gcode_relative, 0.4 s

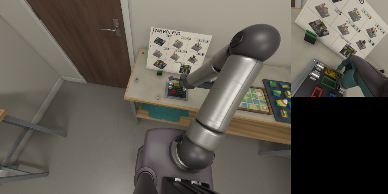R 542 -24 42, 5 -1 -100, 99 -11 5, 2, tips 8 35 124, 21 59 126, 6 44 74, -10 40 65, -21 40 59. Base. Camera 6 162 791, 46 7 -88, 14 -99 0

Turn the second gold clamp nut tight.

G91 G1 X0.0 Y0.0 Z0.0 A0.0 B0.0 C0.0 S0.0
M100 (thumb) 1.8 -3.9 0.7
M100 (index) -2.7 4.5 0.9
